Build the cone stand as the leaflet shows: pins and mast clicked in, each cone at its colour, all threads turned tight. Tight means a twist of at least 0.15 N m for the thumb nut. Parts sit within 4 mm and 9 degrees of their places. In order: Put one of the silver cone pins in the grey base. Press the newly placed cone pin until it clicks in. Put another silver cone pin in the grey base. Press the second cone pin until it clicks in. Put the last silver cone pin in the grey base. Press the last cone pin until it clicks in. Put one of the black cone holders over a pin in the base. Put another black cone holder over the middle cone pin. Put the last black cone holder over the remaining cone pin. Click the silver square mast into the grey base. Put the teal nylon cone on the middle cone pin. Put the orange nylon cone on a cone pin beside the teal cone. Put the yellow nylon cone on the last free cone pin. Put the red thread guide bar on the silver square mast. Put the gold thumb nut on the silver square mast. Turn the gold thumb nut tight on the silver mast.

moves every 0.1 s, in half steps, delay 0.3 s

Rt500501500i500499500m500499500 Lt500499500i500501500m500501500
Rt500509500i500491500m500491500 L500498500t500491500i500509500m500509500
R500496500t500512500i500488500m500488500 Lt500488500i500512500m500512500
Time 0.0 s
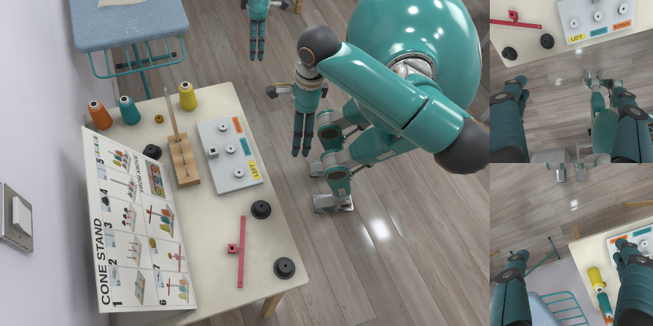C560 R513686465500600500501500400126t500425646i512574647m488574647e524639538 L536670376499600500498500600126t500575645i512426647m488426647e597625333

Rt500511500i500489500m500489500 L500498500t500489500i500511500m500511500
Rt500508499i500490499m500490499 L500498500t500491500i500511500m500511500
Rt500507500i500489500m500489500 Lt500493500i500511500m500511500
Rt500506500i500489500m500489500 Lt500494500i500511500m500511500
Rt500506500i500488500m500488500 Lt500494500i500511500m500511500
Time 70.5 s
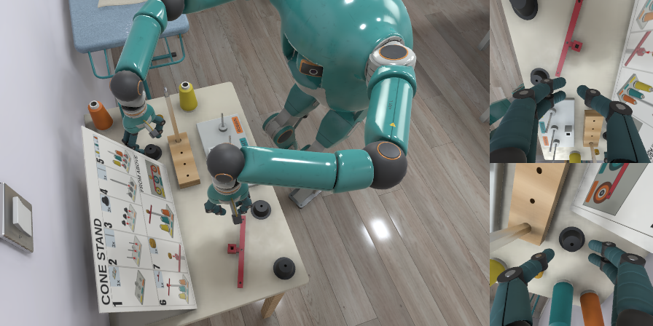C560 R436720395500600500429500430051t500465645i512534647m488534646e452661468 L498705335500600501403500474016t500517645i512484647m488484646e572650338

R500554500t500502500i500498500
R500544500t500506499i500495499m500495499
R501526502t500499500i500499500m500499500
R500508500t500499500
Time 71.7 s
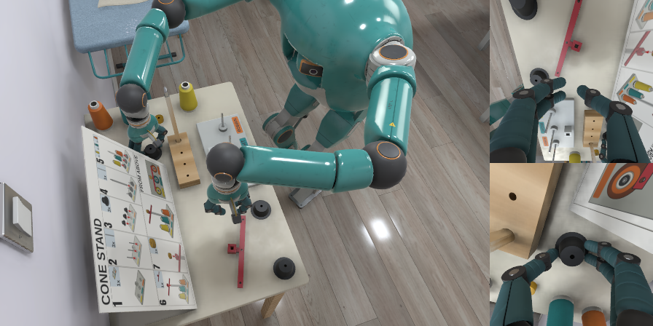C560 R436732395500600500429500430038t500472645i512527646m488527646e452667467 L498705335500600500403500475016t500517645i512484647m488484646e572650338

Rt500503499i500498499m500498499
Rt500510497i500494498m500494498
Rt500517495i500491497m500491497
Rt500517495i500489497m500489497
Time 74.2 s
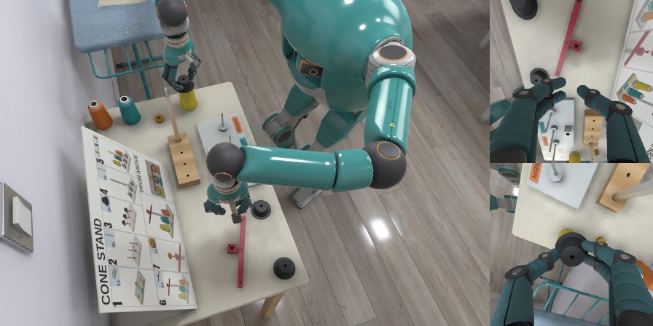C560 R464701436499600499429499430030t500476645i512522646m488523646e445647508 L498705335500600500403500475016t500517645i512484647m488484646e572650338

R543512459
hold
hold
hold
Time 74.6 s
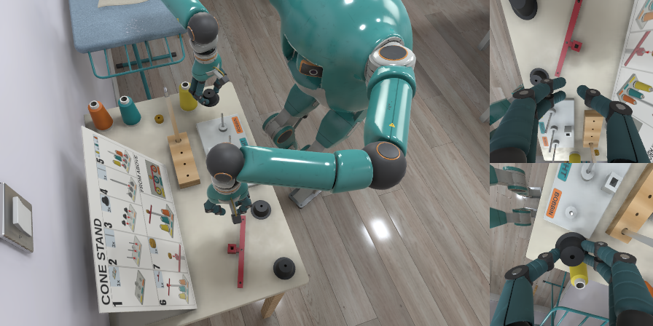C560 R482705424500600500429500430030t500476645i512522646m488523646e446648489 L498705335500600500403500475016t500517645i512484647m488484646e572650338

R512502485e505494485
R524504471
R527504469
R522504474
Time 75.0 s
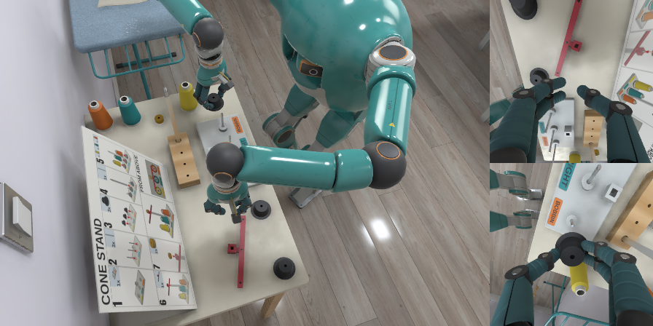C560 R483705423500600500429500430030t500476645i512522646m488523646e446648487 L498705335500600500403500475016t500517645i512484647m488484646e572650338

R512504485
R504504495
R500508500
R500512500
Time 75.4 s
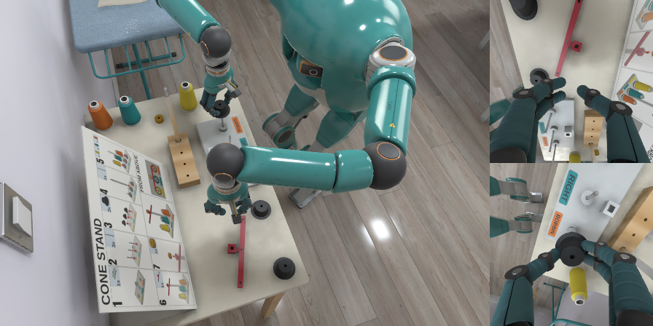C560 R489706416500600500429500430030t500476645i512522646m488523646e449648479 L498705335500600500403500474016t500517645i512484647m488484646e572651338

R500512500
R500510500
R501506502
hold
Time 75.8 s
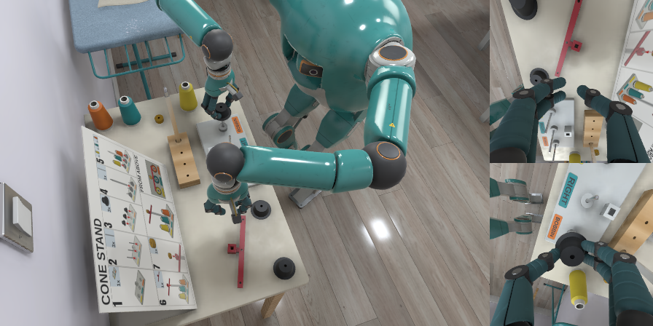C560 R489708416500600500429500430030t500476645i512522646m488523646e449649478 L498705335500600500403500475016t500517645i512484647m488484646e572651338

R500500500
hold
R500504500
R500526500
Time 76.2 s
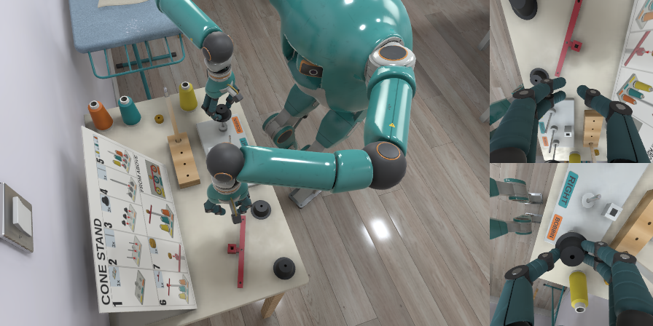C560 R489709416500600500429500430030t500476645i512522646m488523646e449650478 L498705335500600500403500475016t500517645i512484647m488484646e572651338

R500550500
R500560500
R500556500
R501538502
R501520502
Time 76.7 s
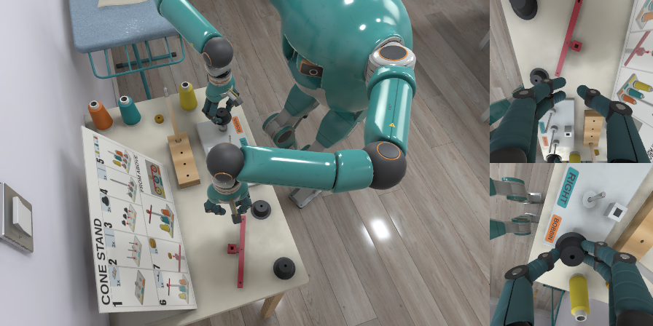C560 R489715416500600500429500430030t500476645i512522646m488523646e448653478 L498705335500600500403500475016t500517645i512484647m488484646e572651338

R500512500
R500510500t500512496i500491497m500491497e500498500
R500506500t500504499i500497499m500497499
Rt500499500i500501500m500501500
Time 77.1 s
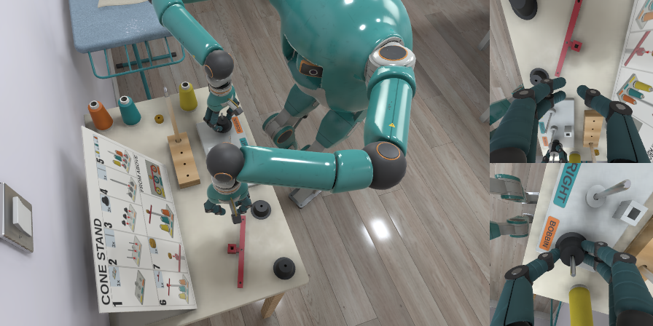C560 R489724416500600500429500430030t500476645i512522646m488523646e448658477 L498705335500600500403500475016t500517645i512484647m488484646e572651338

Rt500498500i500502500m500502500
Rt500497500i500503500m500503500 L500500500
Rt500497500i500504500m500504500
Rt500497500
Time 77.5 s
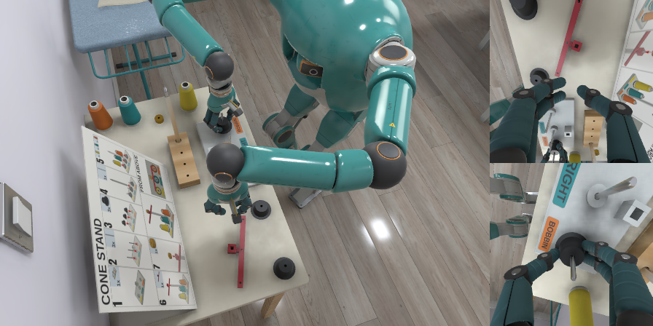C560 R489725416500600500429500430033t500474645i512524646m488525646e448658477 L498705335500600500403500475016t500517645i512484647m488484646e572650338

Ri500503500
hold
hold
hold
R500464500 L526520519500510500500t500509500i500491499m500491500
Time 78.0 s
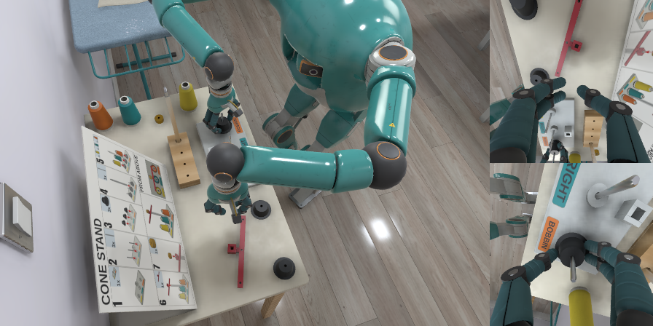C560 R489725416500600500429500430041t500470645i512528646m488529646e448658477 L498705335500600500403500475016t500517645i512484647m488484646e572650338

R496428500 L552542538500520500500t500517500i500483499m500482500
R484414505 L568552547500526500500t500517501i500483500e560506486
R466422514 L569552549502526499500
R439452524 L561546544502522499500
R416482532 L547538534502518499500i500498500m500498500
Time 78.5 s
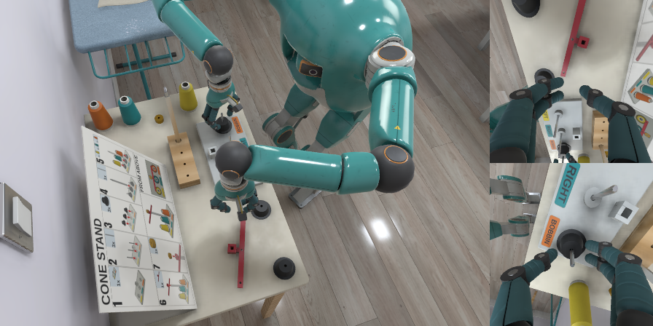C560 R489718416500600500429500430041t500470645i512529646m488529646e448654478 L503710339500600500402500482030t500524645i512478646m488478647e577652336

R406496535 L525520517502510499500
R406498535
R409498536e493498564 L500500500500500500500
R409498536e496498557
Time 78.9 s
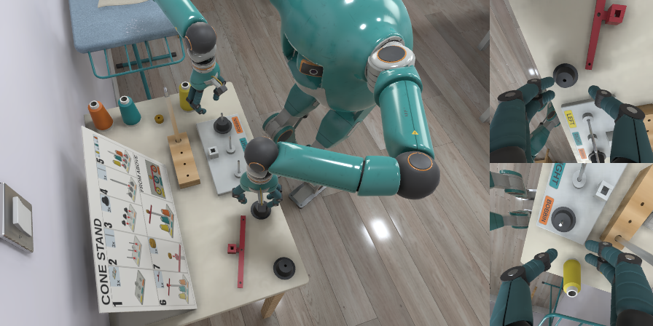C560 R476706421500600500429500430041t500470645i512529646m488529646e446649489 L516720349500600500400500499052t500535646i512466647m488467647e589653334

R409498536498500501500e499498550
R408498534
R410498533500500500500
R420498531
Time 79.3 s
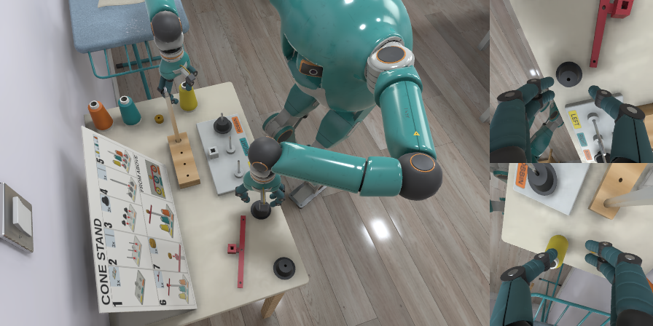C560 R453706430500600500429500430041t500470645i512529646m488529646e444649506 L517721349500600500400500501052t500535646i512466647m488466647e589653334

R452498521
hold
R499500498
hold
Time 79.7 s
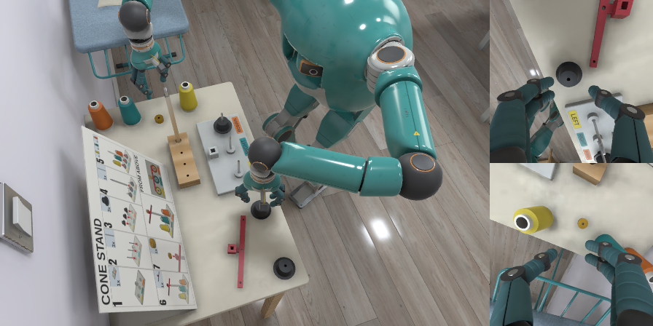C560 R435705438501600500429500430041t500470645i512529646m488529646e444650512 L517721349500600500400500501052t500535646i512466647m488466647e589654334

L500504500t500499500i500501500
L503522498t500494499i500504500m500504500
L507542496t500497500i500502500m500502500
L507550496t500493498i500505499m500505499
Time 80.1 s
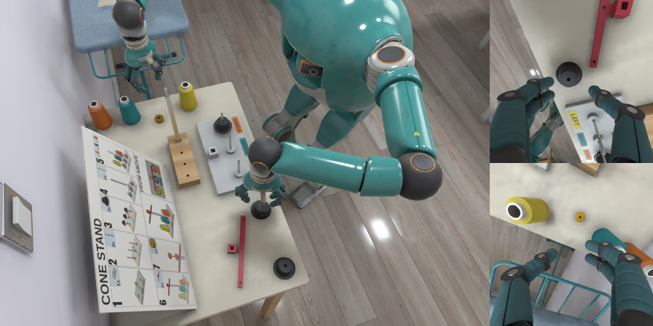C560 R434705438500600500429500430041t500470645i512529646m488529646e444650512 L517721349500600500400500501052t500535646i512466647m488466647e589654334

L502546499t500501500i500501500m500501500
L500528500m500499500
Li500499500
Li500499500m500499500
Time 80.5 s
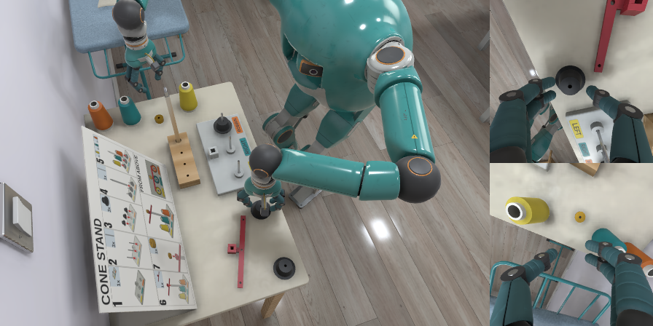C560 R434705438500600500429500430041t500470645i512529646m488529646e444650512 L518729349500600500400500501044t500530645i512469646m488470646e589658333

L500500500t500496500i500504500m500504500
Lt500495500i500505500
Lm500505500
Lt500495500i500505500m500505500
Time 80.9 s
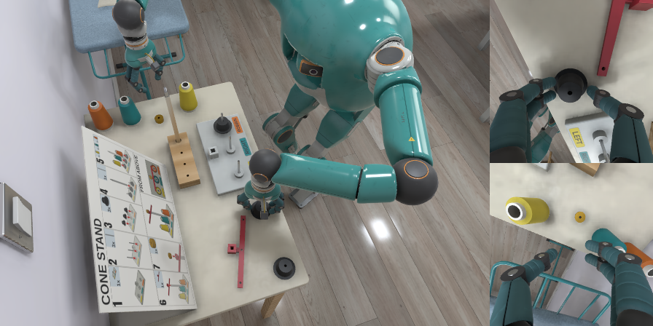C560 R434705438500600500429500430041t500470645i512529646m488529646e444650512 L518732349500600500400500501047t500532645i512469647m488469646e589658333

Lt500495500i500505500m500505500
Lt500495500i500505500m500504500
Lt500501500i500501500m500505500
Lt500496499i500503499m500502499
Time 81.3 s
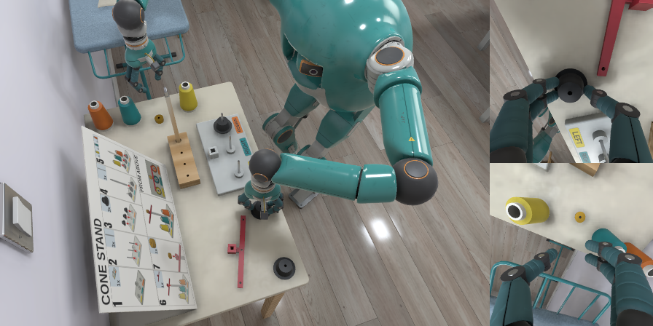C560 R434705438500600500429500430041t500470645i512529646m488529646e444650512 L518732349500600500400500501035t500526645i512475647m488474646e589658333

Lt500490497i500507498m500506498
Lt500483494i500511496m500509497
Lt500483494i500512496m500511497
Li500513496m500512496
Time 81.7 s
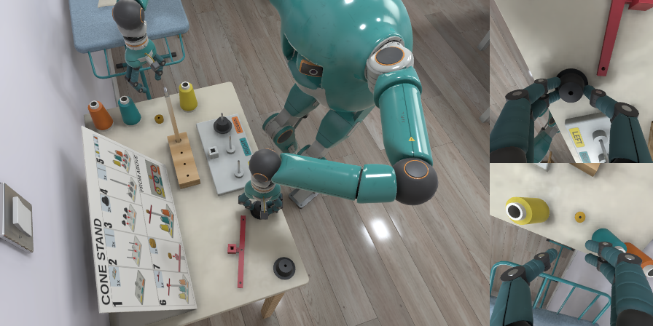C560 R434705438500600500429500430041t500470645i512529646m488529646e444650512 L518732349500600500400500501033t500526646i512476647m488477646e589658333

Lm500512497
hold
Lt500487496i500511497m500510498
L500494500t500489497i500509498m500508498
L495464508
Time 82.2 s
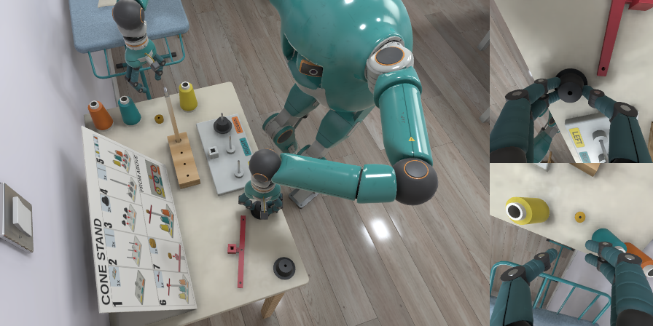C560 R434705438500600500429500430041t500470645i512529646m488529646e444650512 L518732349500600500400500501030t500524645i512476646m488477646e589658333

L493432519e495468503
Re502496499 L486418537e483462506
L476418553e472464508
L475422561t500488496i500510497
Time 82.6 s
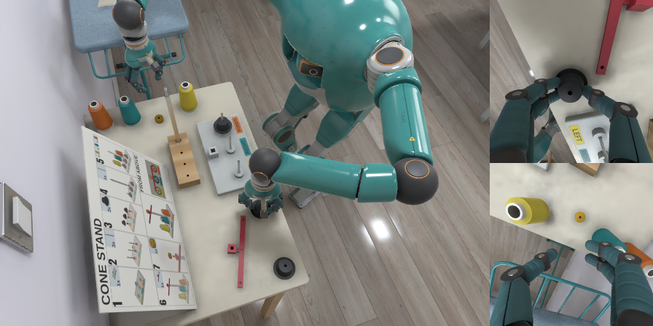C560 R434705438500600500429500430041t500470645i512529646m488529646e444650512 L518729349500600500400500500031t500524645i512476647m488477646e589657333

L471422563t500489497
L470442573499500498500
L465458583
L462480590
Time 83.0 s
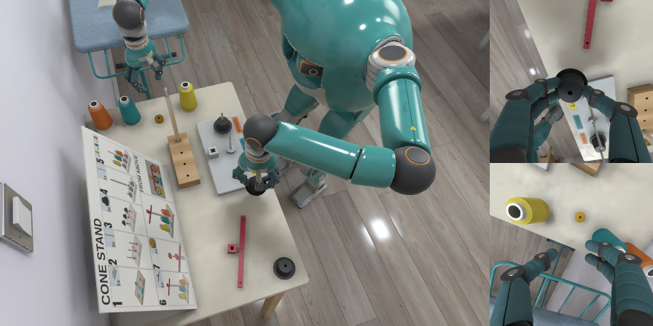C560 R434705438500600500429500430041t500470645i512529646m488529646e444649512 L513710360500600500400500501030t500524645i512476647m488477646e584649335

L460498594
L461510593e423496535
L460516591e424494541
L463520587e428504540
